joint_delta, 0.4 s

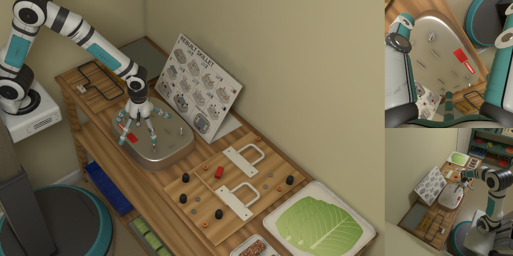R joints 43 17 119 0 44 -133, 390 -302 189, 0 0 -100, 0 100 0, 158, tips 0 -90 147, 113 -37 129, 53 73 147, -53 73 147, -113 -37 129. Torso joints 774. Base. Camera -244 -1335 1556, 43 50 -75, 78 -62 4

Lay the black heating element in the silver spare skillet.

R502502498501501498500t500500500i500500500l500500500 B501522507
